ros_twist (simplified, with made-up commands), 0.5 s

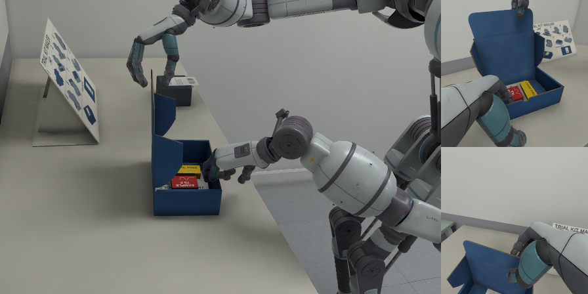R 790 71 292, -1 40 -92, 100 1 0, 32, tips 21 32 153, 29 84 155, 6 84 155. L 597 165 62, 4 -41 -91, -100 -1 -4, 47, tips 21 -11 153, 21 -104 154, 8 -54 93. Base. Camera 819 1204 772, -16 -85 -50, -99 13 10

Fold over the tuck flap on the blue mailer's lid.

right_twist: {linear: {x: 0.000, y: 0.000, z: 0.000}, angular: {x: 0.00, y: 0.00, z: 0.00}}
right_gripper: {position: 0.010}
right_thumb: {thumb_x: 0.000, thumb_y: 0.018, thumb_z: 0.000}
right_index: {index_x: 0.000, index_y: -0.022, index_z: 0.000}
right_middle: {middle_x: 0.000, middle_y: -0.016, middle_z: 0.000}
left_twist: {linear: {x: 0.000, y: 0.000, z: 0.000}, angular: {x: 0.00, y: 0.00, z: 0.00}}
left_gripper: {position: 0.047}
left_thumb: {thumb_x: 0.000, thumb_y: 0.000, thumb_z: 0.000}
left_index: {index_x: 0.000, index_y: 0.000, index_z: 0.000}
left_middle: {middle_x: 0.000, middle_y: 0.000, middle_z: 0.000}
cmd_vel: {linear: {x: 0.000, y: 0.000}, angular: {z: 0.000}}
